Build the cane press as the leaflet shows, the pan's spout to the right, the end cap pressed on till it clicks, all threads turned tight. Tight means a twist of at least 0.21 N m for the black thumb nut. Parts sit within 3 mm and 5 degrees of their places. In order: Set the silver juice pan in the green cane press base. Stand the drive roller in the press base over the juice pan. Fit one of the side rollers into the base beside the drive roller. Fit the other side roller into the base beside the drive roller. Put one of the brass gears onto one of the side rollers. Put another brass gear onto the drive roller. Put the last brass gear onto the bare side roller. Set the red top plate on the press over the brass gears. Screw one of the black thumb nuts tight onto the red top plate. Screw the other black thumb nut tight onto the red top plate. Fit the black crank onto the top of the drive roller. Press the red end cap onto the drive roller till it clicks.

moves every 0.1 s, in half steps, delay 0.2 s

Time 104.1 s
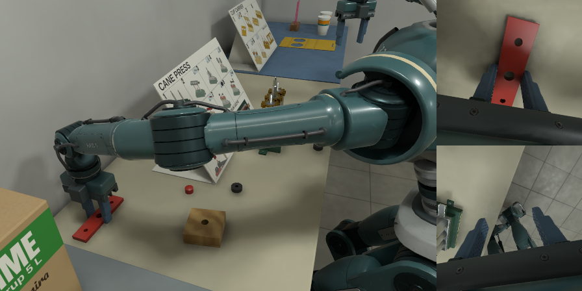C533 R605583526500600500597500525068e676553519 L426642391500600500594500465036e485563352

L503458501e505476490
L517436504
L535424508
L566434516
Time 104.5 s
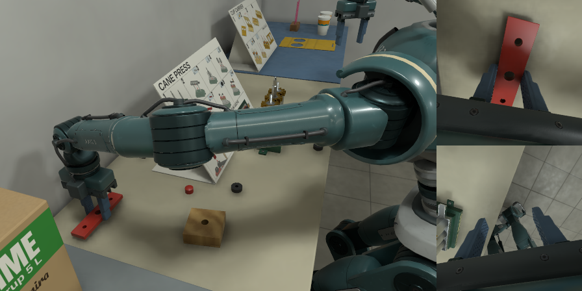C533 R605582526500600500597500525068e676552519 L426636391500600500594500465036e485558349

L590448523
L602456525500500500500
L604458525
L604458525
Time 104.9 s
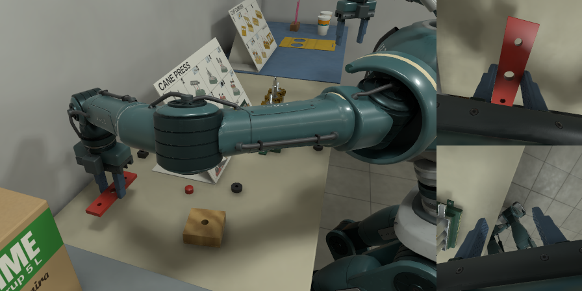C533 R605583526500600500597500525068e676552519 L444622396499600500594500465036e490556338

L604458527e513492478
L604458527
L604458527
L602458527499498498500
